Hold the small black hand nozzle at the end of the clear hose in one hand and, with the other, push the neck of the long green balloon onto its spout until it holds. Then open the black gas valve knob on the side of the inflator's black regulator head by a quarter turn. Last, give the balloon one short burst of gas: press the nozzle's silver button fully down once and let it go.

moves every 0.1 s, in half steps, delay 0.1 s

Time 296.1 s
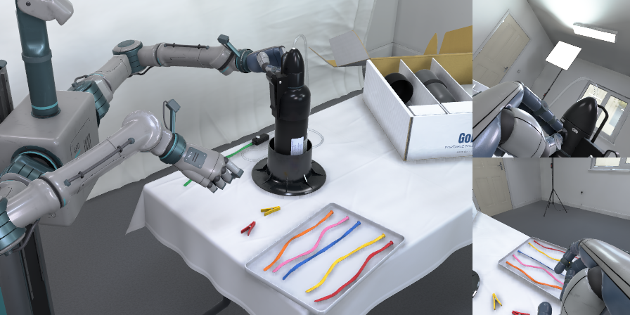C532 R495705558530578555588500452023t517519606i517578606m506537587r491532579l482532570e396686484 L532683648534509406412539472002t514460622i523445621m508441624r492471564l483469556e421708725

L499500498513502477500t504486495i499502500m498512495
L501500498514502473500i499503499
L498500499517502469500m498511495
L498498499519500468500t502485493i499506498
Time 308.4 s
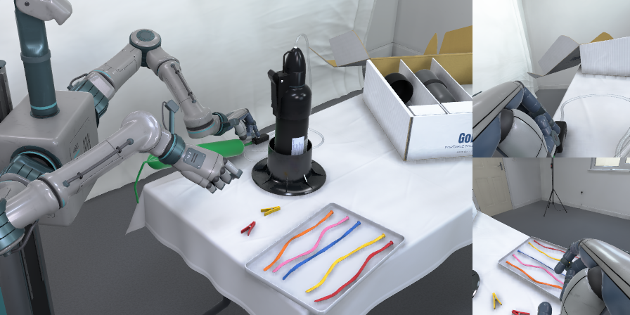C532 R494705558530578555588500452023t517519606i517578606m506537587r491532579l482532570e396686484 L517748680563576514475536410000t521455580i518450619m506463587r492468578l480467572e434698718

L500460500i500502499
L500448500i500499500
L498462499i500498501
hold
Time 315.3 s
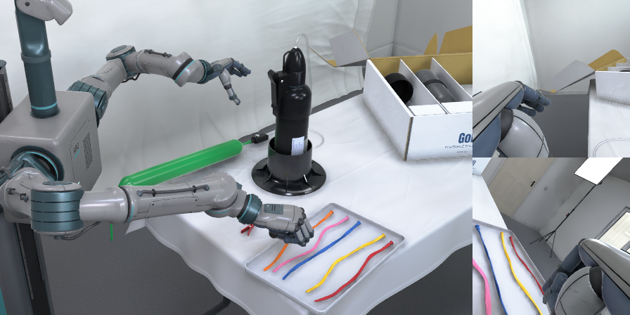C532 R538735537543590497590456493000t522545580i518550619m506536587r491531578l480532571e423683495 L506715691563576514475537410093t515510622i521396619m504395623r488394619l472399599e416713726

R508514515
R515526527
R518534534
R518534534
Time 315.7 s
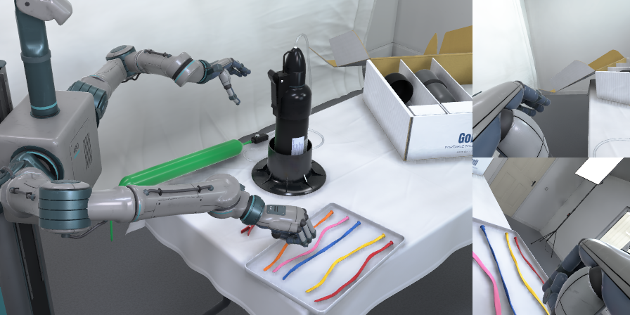C532 R540739541543590497590457493000t522545580i518550619m506536587r491531578l480532571e426684497 L506715691563576514475537410093t515510622i521396619m504395623r488394619l472399599e416713726

R518536534
R516534531
R511530522
R505524512
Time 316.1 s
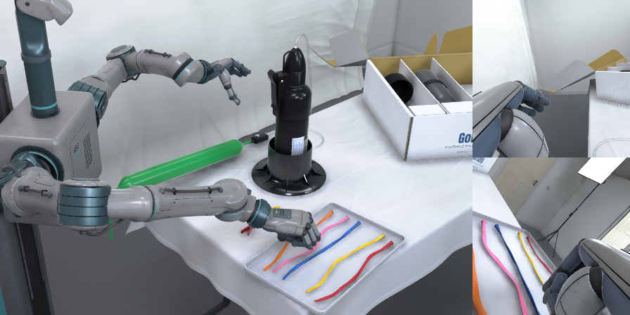C532 R544746548543590497590457493000t522545580i518550619m506536587r491531578l480532571e433686502 L506715691563576514475537410093t515510622i521396619m504395623r488394619l472399599e416713726

R501516504501500498500
hold
hold
hold
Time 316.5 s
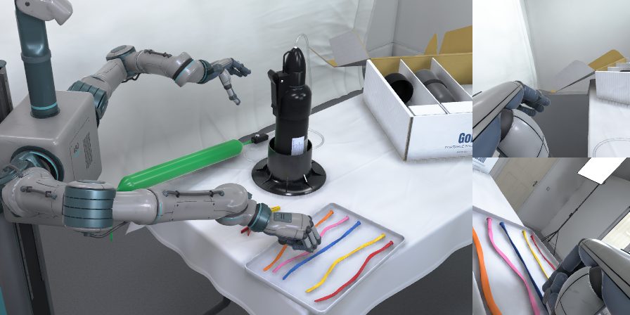C532 R544749549544590497590456493000t522545580i518550619m506536587r491531578l480532571e435687503 L506715691563576514475537410093t515510622i521396619m504395623r488394619l472399599e416713726

R498502499
R498506501
R498510501
R497510503
R497510503
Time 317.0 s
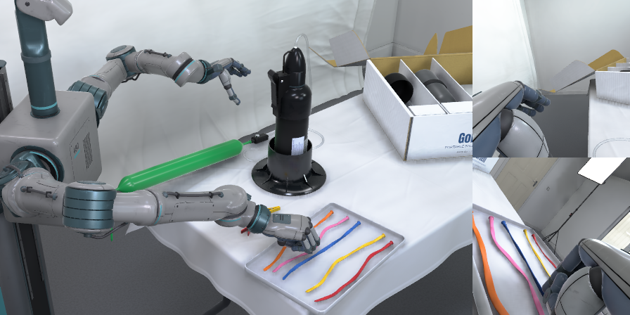C532 R544751549544590497590456493000t522545580i518550619m506536587r491531578l480532571e435688503 L506715691563576514475537410093t515510622i521396619m504395623r488394619l472399599e416713726

R499510502
R499510502
R500508500
R500508500
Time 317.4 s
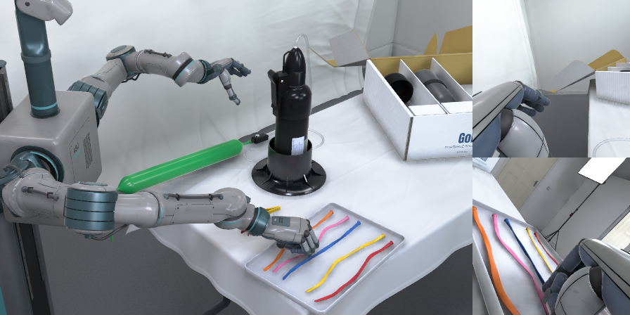C532 R544753550544590497589456493000t522545580i518550619m506536587r491531578l480532571e436689503 L506715691563576514475537410093t515510622i521396619m504395623r488394619l472399599e416713726

R500508500
hold
R500500500
hold
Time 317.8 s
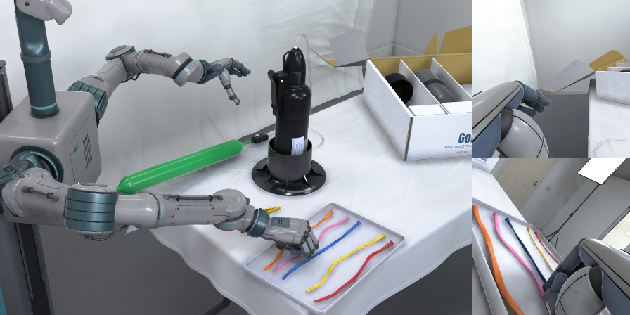C532 R543753550544590497589456493000t522545580i518550619m506536587r491531578l480532571e436689503 L506715691563576514475537410093t515510622i521396619m504395623r488394619l472399599e416713726

hold
hold
Ri500499500
hold
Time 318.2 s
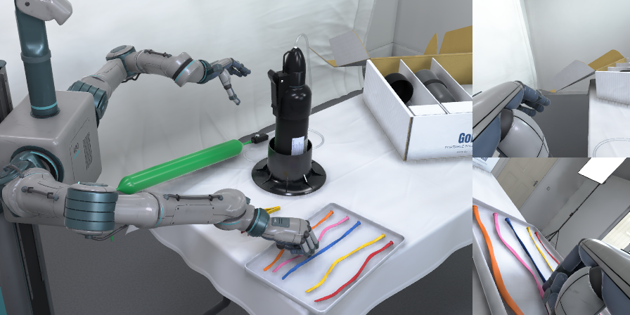C532 R543753549544590497589456493000t522545580i518550619m506536587r491531578l480532571e436689503 L506715691563576514475537410093t515510622i521396619m504395623r488394619l472399599e416713726

R500482500
R500450500
R500444500
R500468500
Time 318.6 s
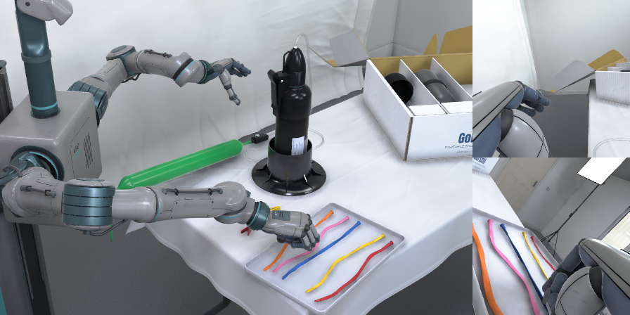C532 R544746549544590497589456493000t522545580i518550619m506536587r491531578l480532571e434686503 L506715691563576514475537410093t515510622i521396619m504395623r488394619l472399599e416713726

hold
hold
hold
R502506499
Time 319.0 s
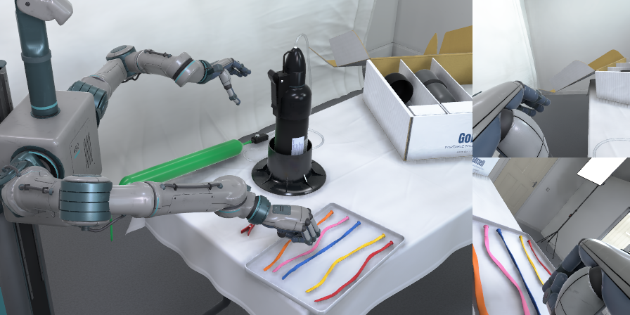C532 R544745549544590497590456493000t522545580i518550619m506536587r491531578l480532571e434684503 L506715691563576514475537410093t515510622i521396619m504395623r488394619l472399599e416713726

R506514493
R509518490
R509518490
R508518494
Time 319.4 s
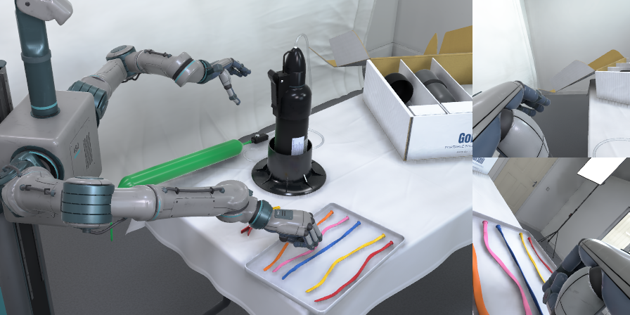C532 R545748548544590497590456493000t522545580i518550619m506536587r491531578l480532571e435686503 L506715691563576514475537410093t515510622i521396619m504395623r488394619l472399599e416713726

R508516494
R505510495
hold
hold
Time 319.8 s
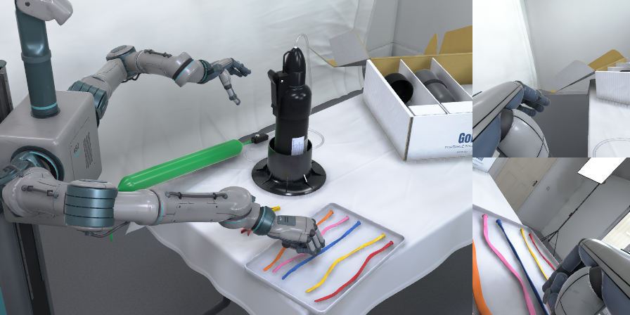C532 R546750547544590497590456493000t522545580i518550619m506536587r491531578l480532571e435687504 L506715691563576514475537410093t515510622i521396619m504395623r488394619l472399599e416713726

hold
R498502501
R497504503
R495506503
R497506503
R497508503
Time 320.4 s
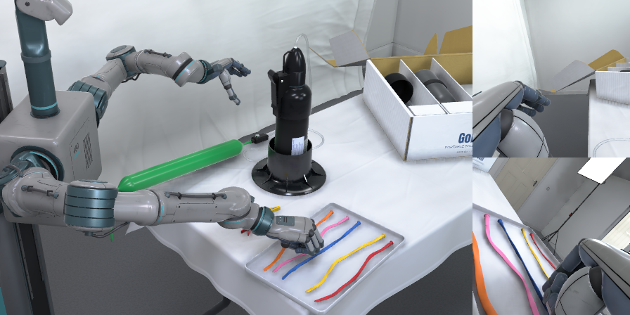C532 R545751547544590497589456493000t522545580i518550619m506536587r491531578l480532571e436688503 L506715691563576514475537410093t515510622i521396619m504395623r488394619l472399599e416713726

R497506503
R497506503
R498506501
R498508499
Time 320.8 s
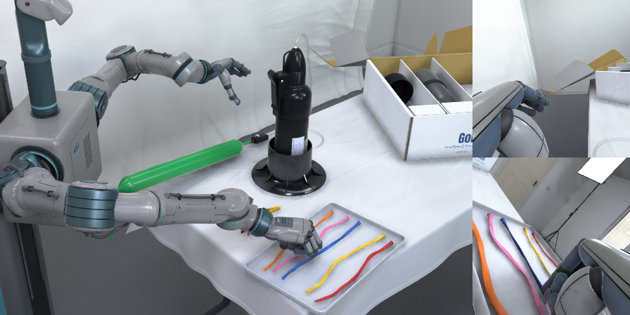C532 R545752548544590497589456493000t522545580i518550619m506536587r491531578l480532571e436688503 L506715691563576514475537410093t515510622i521396619m504395623r488394619l472399599e416713726

R500508500
R500500500
hold
hold
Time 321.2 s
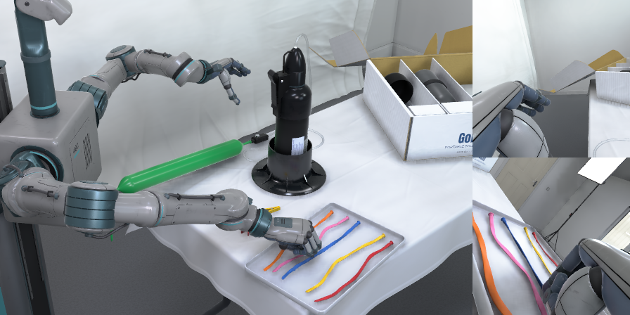C532 R545752548544590497589456493000t522545580i518550619m506536587r491531578l480532571e436688503 L506715691563576514475537410093t515510622i521396619m504395623r488394619l472399599e416713726

hold
hold
hold
hold
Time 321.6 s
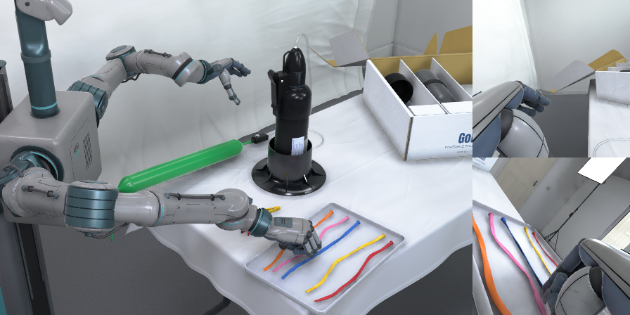C532 R545752548544590497589456493000t522545580i518550619m506536587r491531578l480532571e436688503 L506715691563576514475537410093t515510622i521396619m504395623r488394619l472399599e416713726

hold
R500502500
R499502502499500502500
R498504501
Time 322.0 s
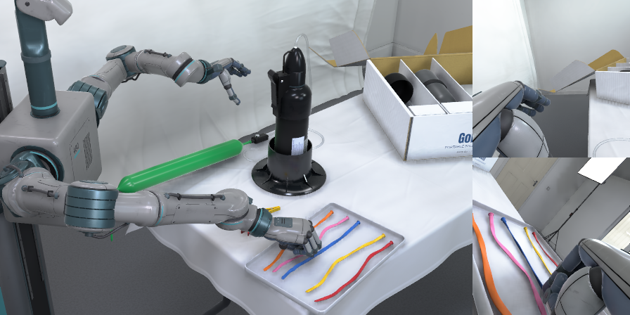C532 R545752548544590497589456493000t522545580i518550619m506536587r491531578l480532571e436688503 L506715691563576514475537410093t515510622i521396619m504395623r488394619l472399599e416713726

R498504501
R498504501500502500500
hold
R500504500
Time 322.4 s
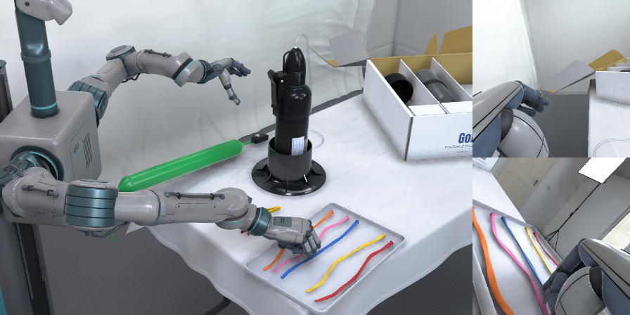C532 R544752549544590496590456493000t522545580i518550619m506536587r491531578l480532571e436688504 L506715691563576514475537410093t515510622i521396619m504395623r488394619l472399599e416713726

hold
hold
R500500500
R500492500
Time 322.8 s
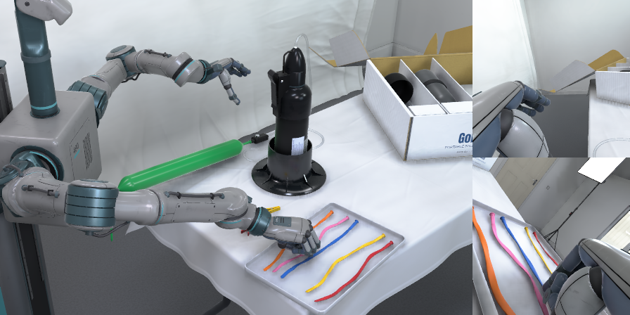C532 R544752549544590496590456493000t522545580i518550619m506536587r491531578l480532571e436688504 L506715691563576514475537410093t515510622i521396619m504395623r488394619l472399599e416713726

R500472500
R500452500
R495442496
R486438492
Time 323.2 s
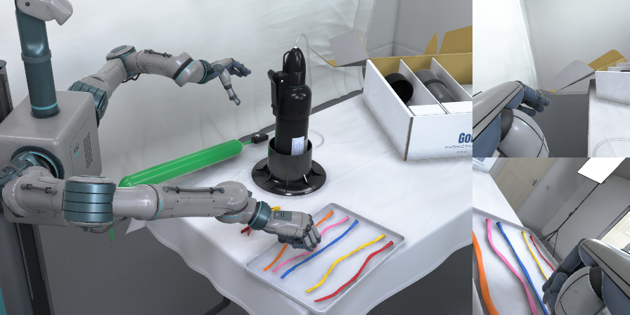C532 R544747549543590496590456493000t522545580i518550619m506536587r491531578l480532571e434685504 L506715691563576514475537410093t515510622i521396619m504395623r488394619l472399599e416713726

R465434482
R444434476e437476464
R435434472e428484459
R436436470e427488463
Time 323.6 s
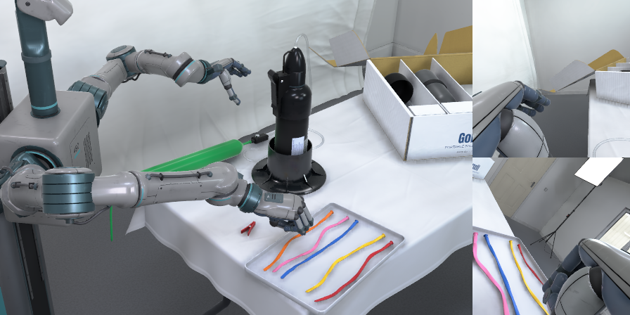C532 R537733545544590496590456493000t522545580i518549619m506536587r491531578l480532571e425678500 L506715691563576514475537410093t515510622i521396619m504395623r488394619l472399599e416713726

R438436470e426492467
R436434470e424500467
R435436472
R439440473e437518472
